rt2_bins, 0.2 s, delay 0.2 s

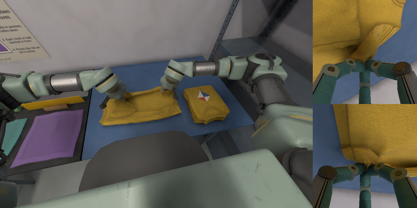R 560 -170 45, 47 0 -88, 33 93 17, 0, tips 0 -9 143, 5 6 143, -5 4 142. L 528 95 79, 48 -2 -88, 17 98 7, 0, tips 0 8 142, 4 -6 142, -6 -3 143. Base. Head -12 54. Camera 97 -15 551, 57 -12 -82, -20 -98 0

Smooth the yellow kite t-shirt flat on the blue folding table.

0 126 128 126 127 124 129 227 128 128 128 128 128 128 128 128 128 124 128 121 130 124 127 229 128 128 128 128 128 128 128 128 128 128 128 128 128 128
